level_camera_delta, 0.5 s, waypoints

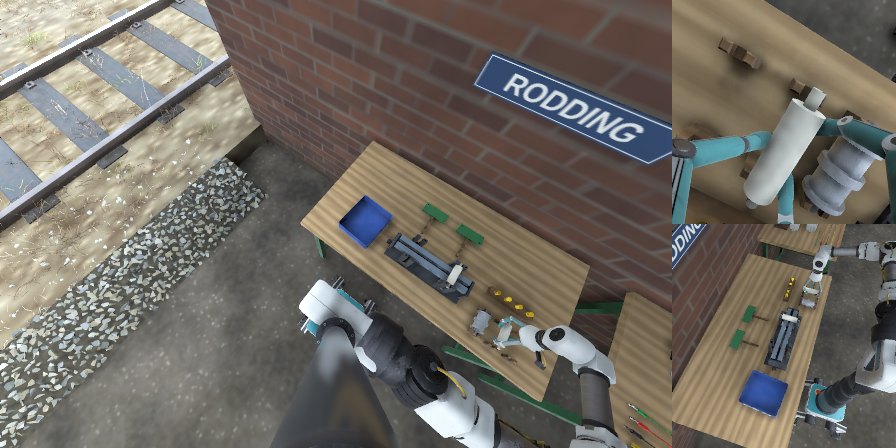R 694 1051 -88, 0 100 0, -79 0 61, 44, tips 0 -19 200, 33 14 200, -25 16 201. Base. Camera 1119, -1 93 37, 100 1 0

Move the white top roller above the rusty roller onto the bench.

R503529502505502496485t500506499i501497500m503493499 B500500500
